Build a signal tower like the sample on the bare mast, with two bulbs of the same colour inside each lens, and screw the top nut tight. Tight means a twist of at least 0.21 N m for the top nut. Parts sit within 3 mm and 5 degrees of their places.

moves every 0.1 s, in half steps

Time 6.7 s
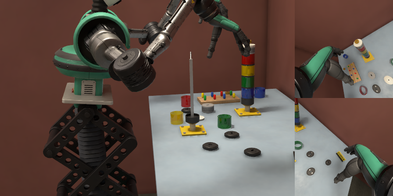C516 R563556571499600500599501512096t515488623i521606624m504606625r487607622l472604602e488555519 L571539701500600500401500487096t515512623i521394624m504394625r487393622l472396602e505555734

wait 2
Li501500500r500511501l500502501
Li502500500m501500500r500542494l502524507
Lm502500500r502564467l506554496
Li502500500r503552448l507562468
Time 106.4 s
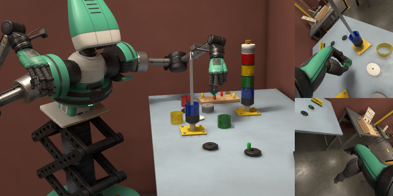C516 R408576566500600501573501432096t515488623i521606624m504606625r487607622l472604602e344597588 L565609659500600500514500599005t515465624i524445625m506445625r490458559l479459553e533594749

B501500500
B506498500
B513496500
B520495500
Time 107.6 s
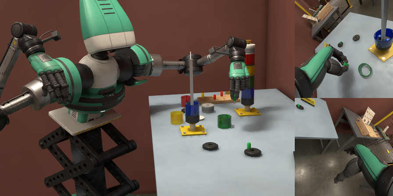C516 R426576538500600501573501432096t515488623i521606624m504606625r487607622l472604602e361597562 L582609632500600501514500599005t515465624i524445625m506445625r490458559l479459553e549594723

B529493500
B523494500
B517496500
B509497500
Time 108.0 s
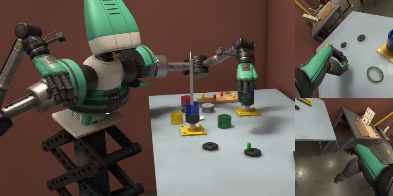C516 R431576531500600501573501432096t515488623i521606624m504606625r487607622l472604602e367597554 L587609625499600501513499599005t515465624i524445625m506445625r490458559l479459553e555594715

hold
hold
hold
hold
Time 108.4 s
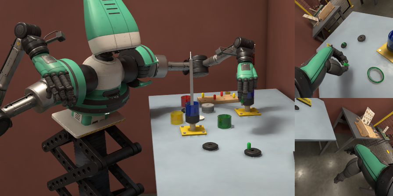C516 R430576531500600501573501432096t515488623i521606624m504606625r487607622l472604602e367597553 L587609625500600500513500599005t515465624i524445625m506445625r490458559l479459553e555594714

hold
hold
hold
L500502484
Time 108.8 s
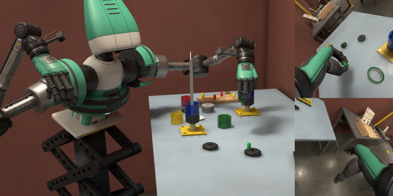C516 R430576531500600501573501432096t515488623i521606624m504606625r487607622l472604602e367597553 L587609624500600500513500599005t515465624i524445625m506445625r490458559l479459553e555594714

L501508464500502500500
L500514436
L501516416500504500500
L501520400
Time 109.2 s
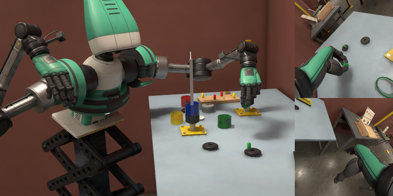C516 R430576531500600501573501432096t515488623i521606624m504606625r487607622l472604602e367597553 L587612611499600501516500599005t515465624i524445625m506445625r490458559l479459553e558596704

L502520396498504499500t499493498m500505498r499500499
L500520395t499492498
L500520395498504499500t499491497m500506497r500500498l500499499
L500520395r500499498
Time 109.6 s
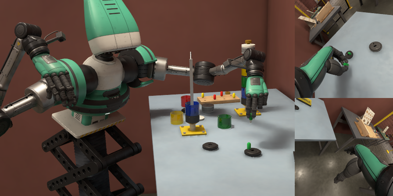C516 R430576531500600501573501432096t515488623i521606624m504606625r487607622l472604602e367597553 L588616589499600501518500598005t514465624i524445625m506445625r490458557l478459552e558596684

L502522396500504497500l500499499
L502524399i499503499
L501528406497502497500
L501540432498502499500
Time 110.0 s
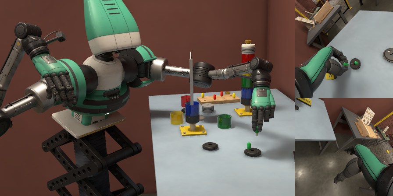C516 R430576531500600501573501432096t515488623i521606624m504606625r487607622l472604602e367597553 L588621570499600500520500598005t514465624i523445625m506445625r490457556l478458551e553593663

L500548459
L501542486
L501528496t500493498
L502512501t500495499i500502500m500505498
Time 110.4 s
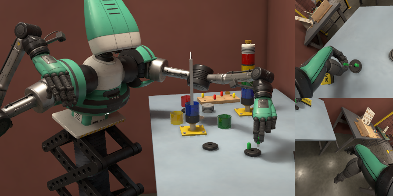C516 R430576531500600501573501432096t515488623i521606624m504606625r487607622l472604602e367597553 L588629566500600501521500598005t514465624i523445625m506445625r490457556l478458551e550595657

L500504500498500499500r500501501l500501501
hold
Lt500493498
hold
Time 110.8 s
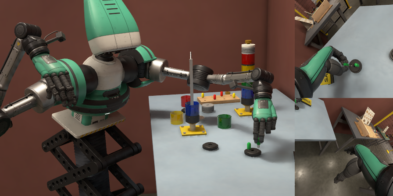C516 R430576531500600501573501432096t515488623i521606624m504606625r487607622l472604602e367597553 L588629566500600500521500598005t514466624i524445625m507445625r490458558l478459552e550595658

hold
hold
hold
L500498500
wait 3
L496504499
L492510501503500500500
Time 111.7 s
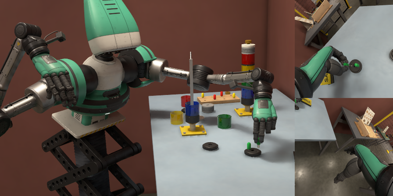C516 R430576531500600501573501432096t515488623i521606624m504606625r487607622l472604602e367597553 L588630566500600500521500598005t515466624i524445625m507445625r490458558l478459552e550595658

L492512501504500498500
L493510502e504500508
L497508500
hold
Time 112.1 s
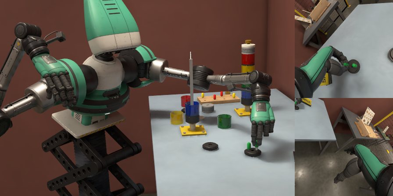C516 R430576531500600501573501432096t515488623i521606624m504606625r487607622l472604602e367597553 L587632566501600502521498598005t515466624i524445625m507445625r490458558l478459552e551596659

L501502498
L500502497
L500502497
L500504500
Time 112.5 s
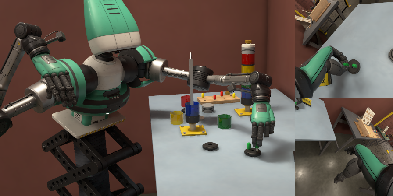C516 R430576531500600501573501432096t515488623i521606624m504606625r487607622l472604602e367597553 L587633566501600502521498598005t515466624i524445625m507445625r490458558l478459552e550596658

hold
L502506501
L500502500
hold
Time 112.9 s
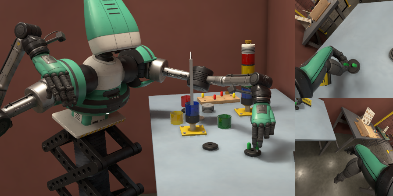C516 R430576531500600501573501432096t515488623i521606624m504606625r487607622l472604602e367597553 L587634566501600502521498598005t515466624i524445625m507445625r490458558l478459552e550596658

hold
hold
hold
L500506500
L499512502t501494498r500500501l501500501
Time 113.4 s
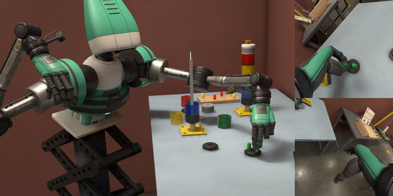C516 R430576531500600501573501432096t515488623i521606624m504606625r487607622l472604602e367597553 L587634566501600502521498598005t515466624i524445625m507445625r490458558l478459552e550596658

L499510502
hold
hold
hold
hold
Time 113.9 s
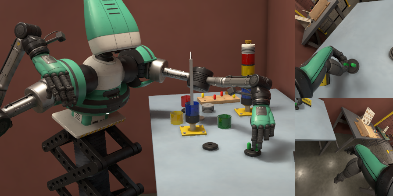C516 R430576531500600501573501432096t515488623i521606624m504606625r487607622l472604602e367597553 L587635566501600502521498598005t515466624i524445625m507445625r490458559l479459553e550597658

Lt500497500i500501500m500502499
L500500500500498500500t499500500i500501500m500501500
Lt500501500i500499500m500499500
L500500500500500500500t500501500i500498500m500498500
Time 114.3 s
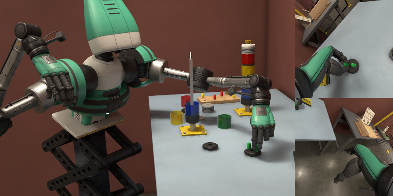C516 R430576531500600501573501432096t515488623i521606624m504606625r487607622l472604602e367597553 L587635566501600502520498598008t515467625i524445626m507444626r490458559l479459553e550597658

Lt500502500i500497500m500497500
L500498500500500500500t500503500i500496500m500497500
Lt500507500i500490500m500490500r500500502l500500502
L500496500t500505500
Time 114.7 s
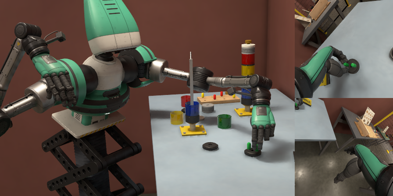C516 R430576531500600501573501432096t515488623i521606624m504606625r487607622l472604602e367597553 L587635566501600502520498598019t515472625i524438626m507438626r490458560l478459554e550597658

L500488500500502500500t500502500
L499476502m500498500r500500502l500500502
L499458502
L500448500r500500502
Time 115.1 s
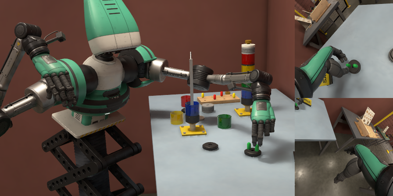C516 R430576531500600501573501432096t515488623i521606624m504606625r487607622l472604602e367597553 L587629566501600502521498598024t515473625i524433626m507433626r490458562l478459556e551595658

L500452500r500500502l500500502
L500468500r500500502
L500484500
Lr500501501
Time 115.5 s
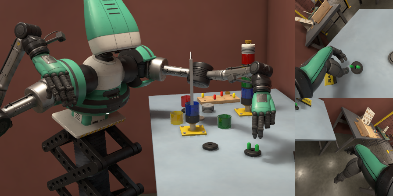C516 R430576531500600501573501432096t515488623i521606624m504606625r487607622l472604602e367597553 L587624566501600502521498598024t515473625i524433626m507433626r490458564l478459558e550592657

Lr500501501l501501501
hold
Lr500501501
Lt500501500i500498500m500501499
Lt500509501i499489502m499508494
Lt500523502i497475502m498521476
Lt500532500i494470500m499522460
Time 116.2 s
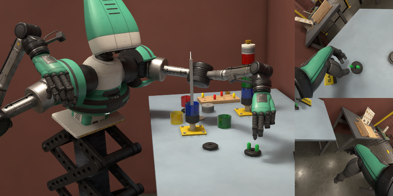C516 R430576531500600501573501432096t515488623i521606624m504606625r487607622l472604602e367597553 L587624566501600502521498598033t515481626i523422628m506443617r490459565l479460559e550592657

Lt500531497i495472496m500514459r500500501l500500501
Li495484496m500502476l500501501
Li496493497m501500488
Li497498499m501499495
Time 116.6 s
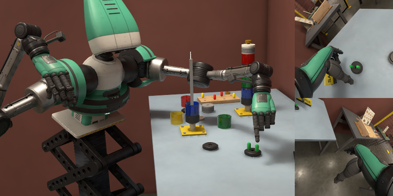C516 R430576531500600501573501432096t515488623i521606624m504606625r487607622l472604602e367597553 L587624566501600502521498598070t515511623i517395624m505456577r490460566l478461560e550592657

Lm501500497
hold
hold
L500498503500492503500t500491502i500505502
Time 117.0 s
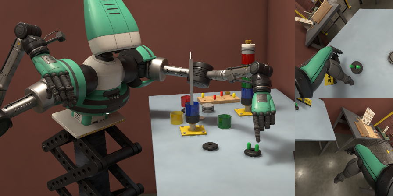C516 R430576531500600501573501432096t515488623i521606624m504606625r487607622l472604602e367597553 L587624566501600502521498598071t515512623i515394624m506456574r490460566l478461560e550592657

L500498503501484506500i500511502
L502498504501478508500t500492501
L500498503501472511500t500496500
L501498506500468513500t500497500
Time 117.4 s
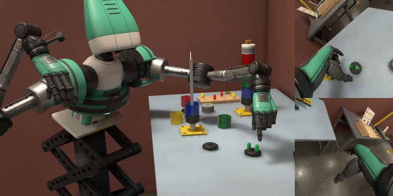C516 R430576531500600501573501432096t515488623i521606624m504606625r487607622l472604602e367597553 L587623567494600502504498600056t515502625i515405626m506456574r490460566l478461560e551593659

L501498506499464514500i500503500m500500499r500500499l500500499
L502498507497464516500t500499500i500501500m500501500r500500499
L502498507497464516500t500498500i500502500m500500499e511506527
L501500506496464515500t500493501i500506501m500500498r500500498l501499498
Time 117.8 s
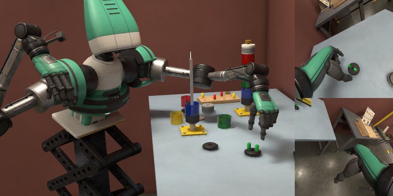C516 R430576531500600501573501432096t515488623i521606624m504606625r487607622l472604602e367597553 L587623568483598498479499598053t515500625i515407626m506457574r490460565l478461559e553595664

L499500507496464515500t500501500i500501500m500499500r500500501l501500500
L501500508494464513500t500502499i500497499m500500501r500500501
L501498508494464513500i500495499
L499500507493466512500l500500501
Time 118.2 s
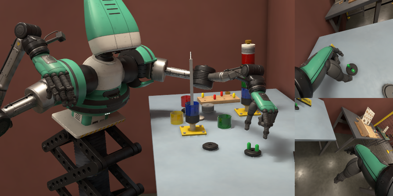C516 R430576531500600501573501432096t515488623i521606624m504606625r487607622l472604602e367597553 L587623569475596489455499589054t515500624i515406625m506456574r490460566l479461559e555598671

L499502507493466512500
L499502507491464514500
L501502508490464512500
L500502510490464510500
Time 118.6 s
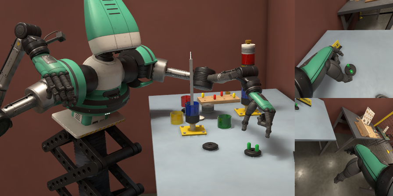C516 R430576531500600501573501432096t515488623i521606624m504606625r487607622l472604602e367597553 L587624570472593476434500575055t515501624i515406625m506456574r490460566l479461560e556601677

L498504509490464510500
L497504507488464511500e502508530
L498506509488464511500e502508530
L498506509488466508500
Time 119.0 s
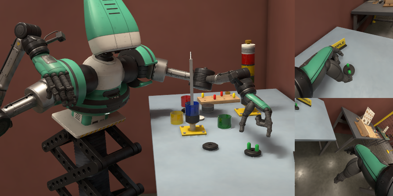C516 R430576531500600501573501432096t515488623i521606624m504606625r487607622l472604602e367597553 L586625571473588461417500556055t515501624i515406625m506456574r490460566l479461560e557603683

L498510509488466506500
L498510506488470506500
L496516505491476505500
L497520503495486503500
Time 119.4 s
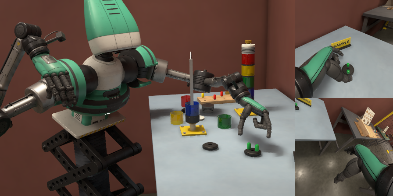C516 R430576531500600501573501432096t515488623i521606624m504606625r487607622l472604602e367597553 L586627572479584450408500539055t515501624i515406625m506456574r490460566l479461560e556607687

L500522503
L500514500500498500500
L500506500
hold
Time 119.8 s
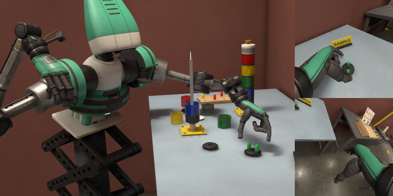C516 R430576531500600501573501432096t515488623i521606624m504606625r487607622l472604602e367597553 L586630572480584450407500537055t515501624i515406625m506456574r490460566l479461560e556608688

hold
hold
L499512502t500497500i500502500
L497528503t500492501i500506501m500500499r500500499l500500499
L496540502t500496500i500503500m499500500r500501500l500499500
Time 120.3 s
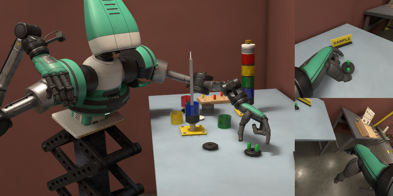C516 R430576531500600501573501432096t515488623i521606624m504606625r487607622l472604602e367597553 L586633572480584450407500537049t515497624i515409626m506456574r490460566l479461559e555609688

L496542499t500496500i500503500m500500499r500500499l500499500
L495536493t500493500i500506500m500500498r500500498l500500499
L495528491t500501500i499500500m500500501r500499500l500501500
L496522492i500499500m500500501r500500501e499502494
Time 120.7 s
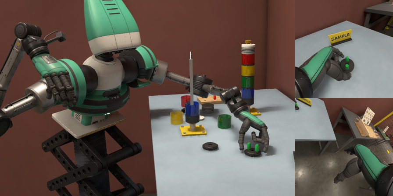C516 R430576531500600501573501432096t515488623i521606624m504606625r487607622l472604602e367597553 L585640571480584450407500537044t515493624i515412626m506457573r490460565l478461559e554612688

L497518495
hold
Li500499500
Lt499501500
L498504499
Lt499502500
Lt499494500i500505500
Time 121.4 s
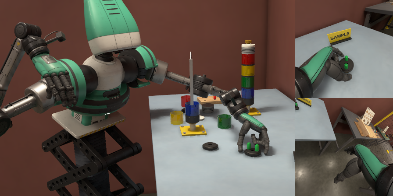C516 R430576531500600501573501432096t515488623i521606624m504606625r487607622l472604602e367597553 L585642570480584449407500537048t516496624i515410626m506456574r490460566l478461559e554612688

Lt499488500i500510500
Li500511500
Lt499489500i500511500
Lt499490500
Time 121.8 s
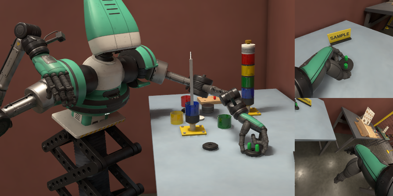C516 R430576531500600501573501432096t515488623i521606624m504606625r487607622l472604602e367597553 L585642570480584449407500537035t516488625i515418626m506456574r490460566l478461559e554612688

Lt499498500i500503500
Lt499493499i500508499m500500497r500500498l501499498
Lt500489498i501513498r500500497
Lm500500497l501499497
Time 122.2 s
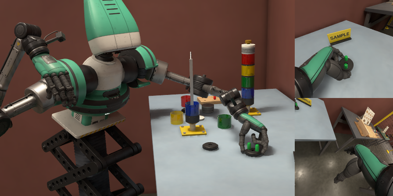C516 R430576531500600501573501432096t515488623i521606624m504606625r487607622l472604602e367598553 L585642570480584449407500537034t516488624i516420625m506456572r490460564l479461558e554612688

Lt500486498i501514498m500500497r500500497
Lt499485499m500500497r500500497l500500498
Lt499486499m500500497l500500498
Lm500500497r500500497l500500498
hold
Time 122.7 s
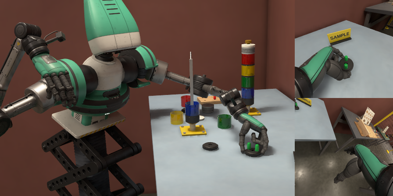C516 R430576531500600501573501432096t515488623i521606624m504606625r487607622l472604602e367597553 L585642570480584449407500537034t516487624i516420625m506456567r490460560l479460554e554612688

L499494502m500500497r500499497l500499498
L497476500
L494438498500502500500t500485498m500500497r500499498l500499498
L486404499500506500500
